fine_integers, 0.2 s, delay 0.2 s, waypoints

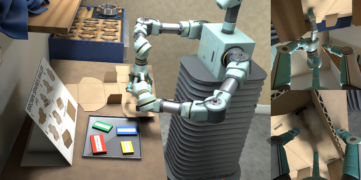R 486 14 866, 1 1 -100, -44 90 0, 100, tips 0 -59 146, 50 29 147, -49 29 146. L 523 123 972, -6 -99 -12, 94 -1 -35, 56, tips 0 34 147, 38 -16 147, -28 -16 147. Base. Camera 922 1489 1787, -24 -82 -52, -97 23 8
48567,1432,86629,-6986,30484,72,9998,0,-5853,14640,5046,2931,14693,-4925,2886,14622,52292,12266,97184,11415,15557,-14346,5565,0,3357,14703,3814,-1607,14727,-2823,-1615,14681,0,0,0

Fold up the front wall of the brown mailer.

48532,1290,85451,-7014,30611,-152,10172,0,-5763,14658,5036,2941,14709,-5032,2928,14702,57376,12868,98928,9754,17252,-15100,5613,0,3348,14683,3660,-1529,14724,-2855,-1624,14689,62,-8,-2
